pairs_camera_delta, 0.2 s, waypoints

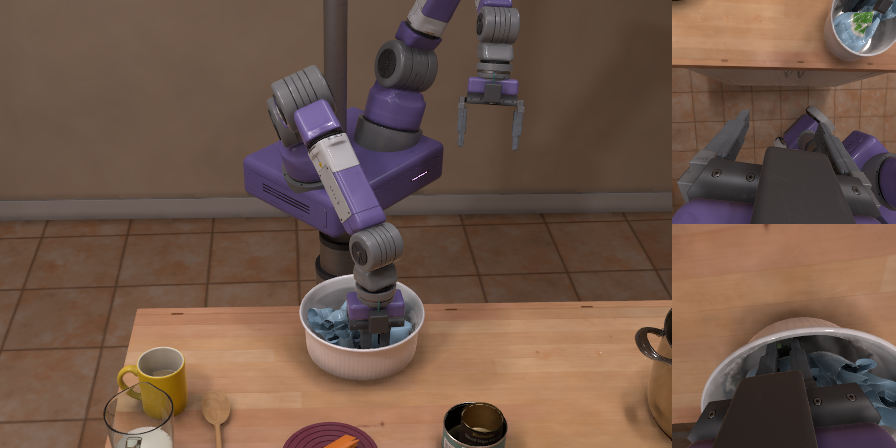R 69 232 1728, 0 87 50, -99 6 -10, 20. L 296 -160 1895, -6 98 19, -99 -8 12, 94. Camera 1159, 0 -84 -54

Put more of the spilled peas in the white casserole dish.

R: position x=+0 y=+0 z=+0 | L: position x=+0 y=+0 z=+0
